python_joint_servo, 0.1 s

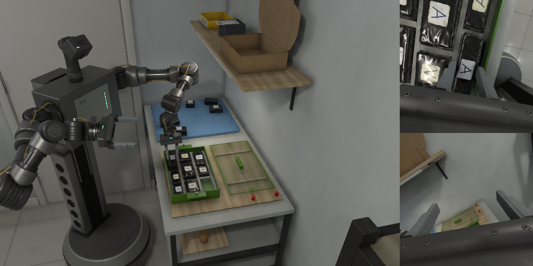R joints 73 55 -33 141 -61 -34 -41, 536 -200 1286, 84 53 -7, 50 -82 -27, 110. L joints 95 34 -110 126 -60 -17 -53, 452 161 902, 19 -22 -96, -77 -63 0, 39. Torso joints 743. Base. Camera 1208 -945 1919, -40 74 -55, 88 47 0
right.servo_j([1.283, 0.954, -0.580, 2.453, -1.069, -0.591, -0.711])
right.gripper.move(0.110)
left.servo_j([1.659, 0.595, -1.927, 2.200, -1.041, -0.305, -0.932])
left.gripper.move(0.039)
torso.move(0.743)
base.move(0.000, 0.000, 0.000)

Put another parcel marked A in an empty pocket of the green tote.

right.servo_j([1.284, 0.954, -0.581, 2.453, -1.070, -0.591, -0.710])
left.servo_j([1.646, 0.597, -1.931, 2.195, -1.035, -0.316, -0.944])
left.gripper.move(0.031)
base.move(0.000, 0.000, 0.001)
